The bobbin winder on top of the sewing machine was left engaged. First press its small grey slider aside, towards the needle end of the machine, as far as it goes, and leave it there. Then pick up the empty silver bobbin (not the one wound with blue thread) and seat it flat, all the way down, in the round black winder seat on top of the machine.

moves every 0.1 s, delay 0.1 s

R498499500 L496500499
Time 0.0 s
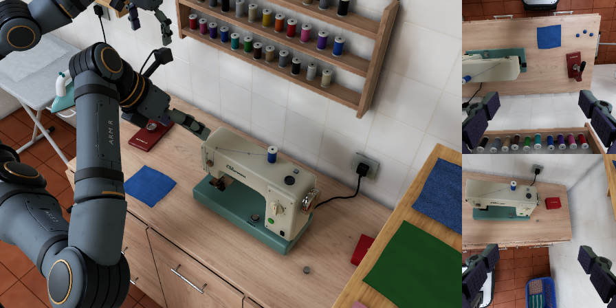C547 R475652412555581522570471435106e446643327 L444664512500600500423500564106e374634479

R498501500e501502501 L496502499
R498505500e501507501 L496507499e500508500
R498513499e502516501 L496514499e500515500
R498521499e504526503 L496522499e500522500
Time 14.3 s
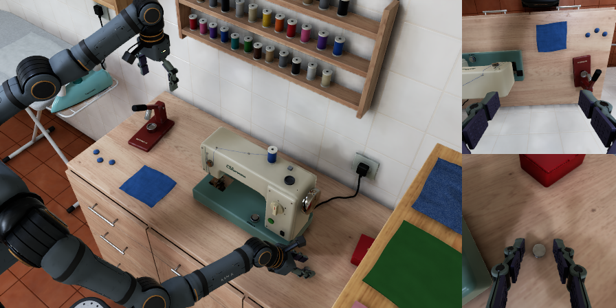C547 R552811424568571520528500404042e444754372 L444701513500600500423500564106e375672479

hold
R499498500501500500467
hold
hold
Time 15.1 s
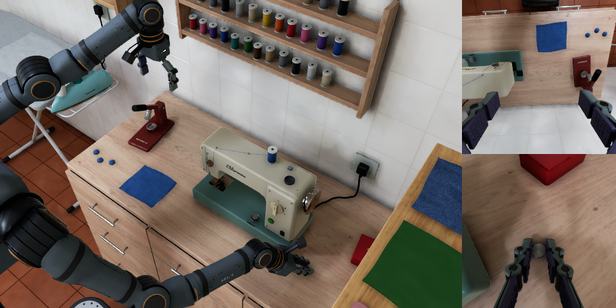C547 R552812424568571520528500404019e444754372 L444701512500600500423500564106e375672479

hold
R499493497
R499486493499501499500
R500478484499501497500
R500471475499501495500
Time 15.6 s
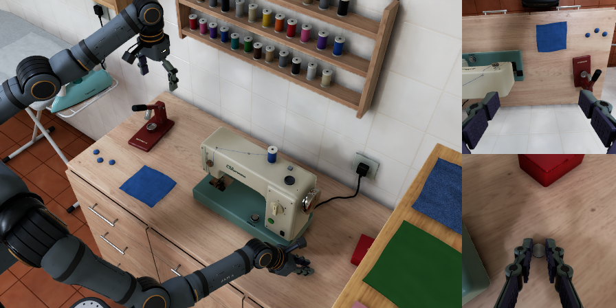C547 R552809422569570520528500404019e444753369 L444701513500600500423500564106e375672479

R498462467499501493500
R495452464499501493500
R489442472499502495500
R482435483499504498500
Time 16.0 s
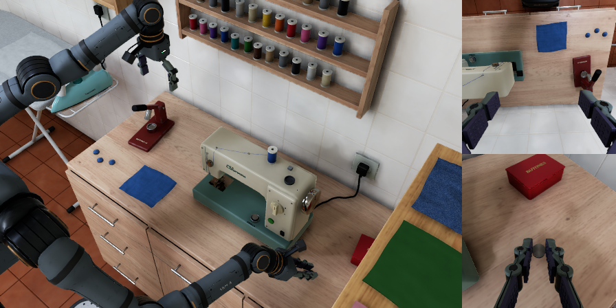C547 R552796412574565518526497404019e445748353 L444701512500600500423500564106e375672479

R476431496499508502500
R473430504499511505500
R471430509499514508500
R471430510499516509500
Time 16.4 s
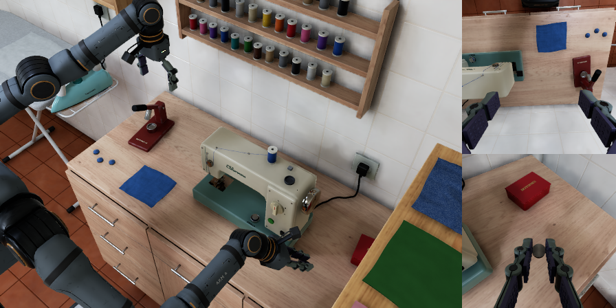C547 R544776412573568510517497402019e449736344 L444701512500600500423500564106e374672479

R470430510499516510500
R470430512500515510500
R471432517500511510500
R472434525502507510500
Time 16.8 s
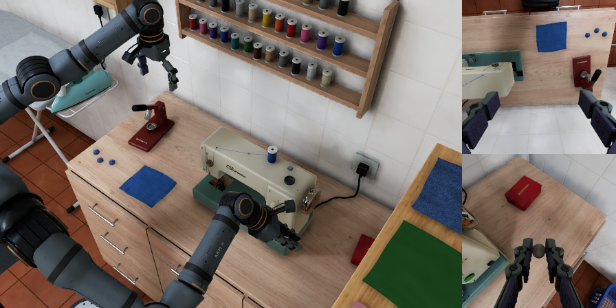C547 R536755416566575499502497400019e454734351 L444701512500600500423500564106e375672479

R476440536503499509500
R482447548504493507500
R490458558504486503500
R498468565504481499500
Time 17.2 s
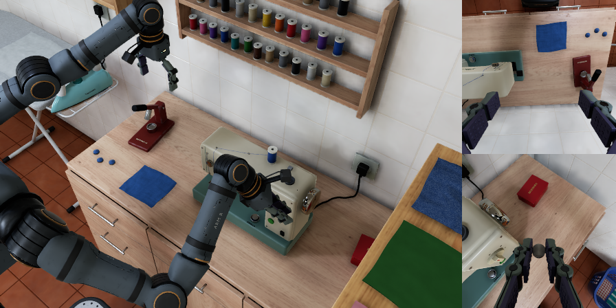C547 R530738428559581504506501400019e458738371 L444701512500600500423500564106e375672479

R504481566503479494500
R509491562502479491500
R511501554501482489500
R511507544501485489500
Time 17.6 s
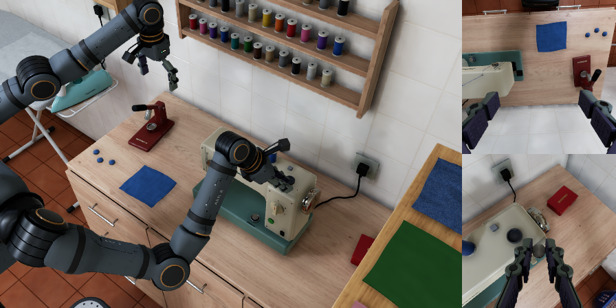C547 R532734448561577519527502404019e456741388 L444701513500600500423500564106e375672479

R509511532501489491500
R507512521501492493500
R504509511
hold
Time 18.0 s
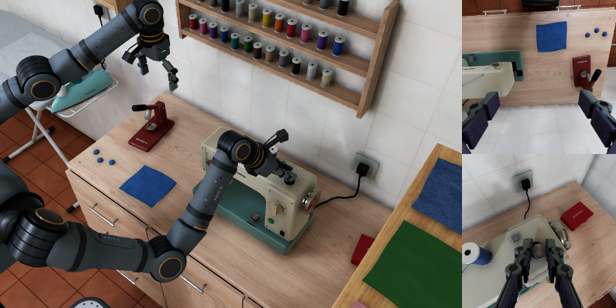C547 R535738456565571526537500407019e453743392 L444701513500600500423500564106e375672478

hold
hold
hold
R499499501
R500500501
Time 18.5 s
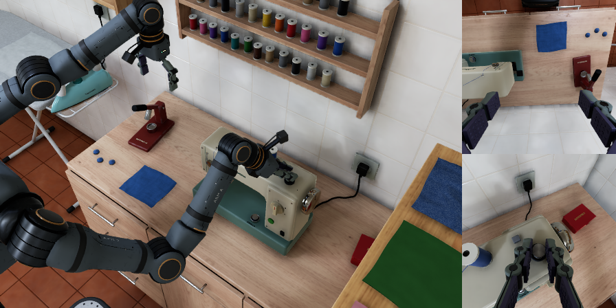C547 R536738457565571527537500407019e453744392 L444701512500600500423500564106e375672479

R500501501
R499502500
R498503500
R498505499
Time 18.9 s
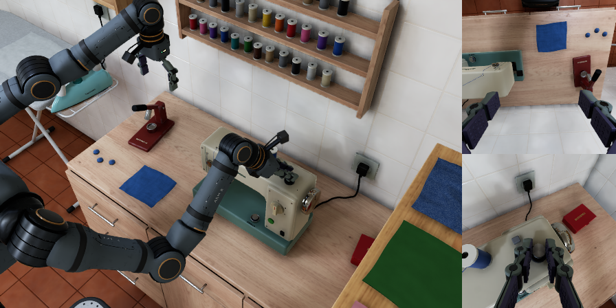C547 R536739457566571526537500407019e453744392 L444701512500600500423500564106e375672479

R498506500
R498507500499500500500
R498507500
R499508500499500501500
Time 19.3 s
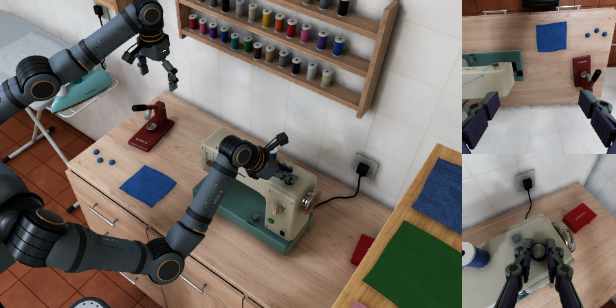C547 R536741457566571526537500407019e452745392 L444701512500600500423500564106e375672479

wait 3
R499505500
hold
hold
R499502500
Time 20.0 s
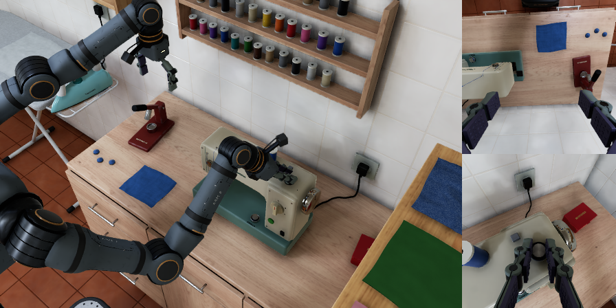C547 R536741457566571526537500407019e452745392 L444701512500600500423500564106e375672479

R499500500499500500513
R499499500
hold
R499498499500500500500
R498496499
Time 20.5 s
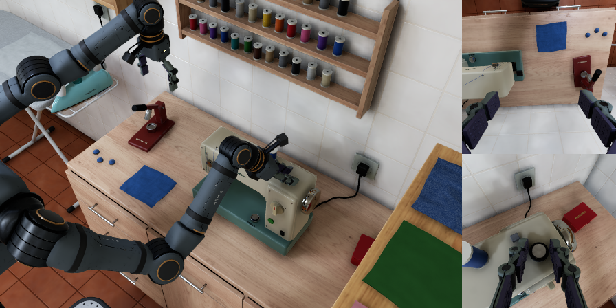C547 R536742457566571526537499407032e452745392 L444701513500600500423500564106e375672479

R496491498
R494484497500500500511
R490477496
R487474495500500500516
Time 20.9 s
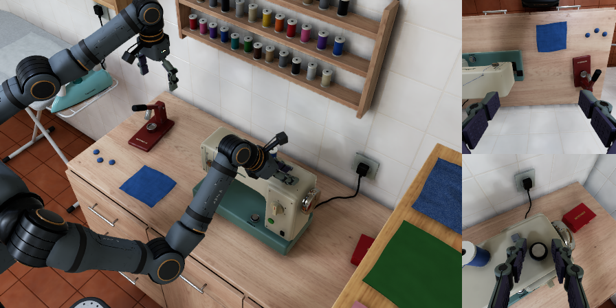C547 R535738457566571526537499407043e453744392 L444701512500600500423500564106e375672479

R482472494
R478472492500500500516
R473471489
R469471487500500500517
